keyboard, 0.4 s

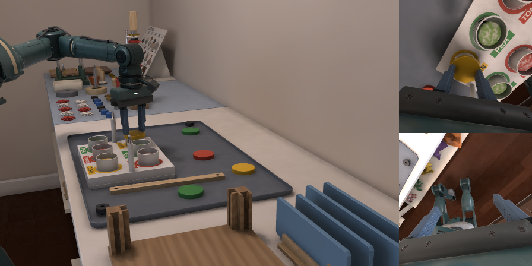R -419 152 698, -1 100 0, -27 0 -96, 110. L -195 368 1289, 0 100 0, -77 0 -63, 42. Base. Camera 448, -1 29 96, 100 2 0

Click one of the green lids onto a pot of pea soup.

L> d14 r18 w18 z29
